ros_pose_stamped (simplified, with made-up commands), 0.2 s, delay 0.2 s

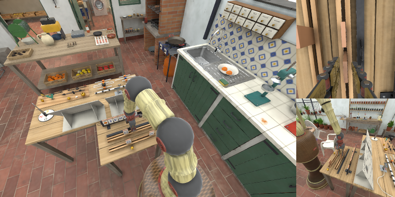R 552 48 97, -1 0 -100, 99 -12 -1, 26. Base. Camera 51 157 1101, 57 -30 -77, -46 -89 0
pose: {position: {x: 0.5516, y: 0.0476, z: 0.0966}, orientation: {x: -0.749, y: -0.663, z: 0.003, w: 0.002}}
gripper: {position: 0.0262}
base: {forward: 0.0000, left: 0.0000, turn_left: 0.000}

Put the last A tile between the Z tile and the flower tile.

pose: {position: {x: 0.5510, y: 0.0481, z: 0.0975}, orientation: {x: -0.746, y: -0.666, z: 0.003, w: 0.001}}
gripper: {position: 0.0002}
base: {forward: 0.0001, left: -0.0001, turn_left: 0.000}
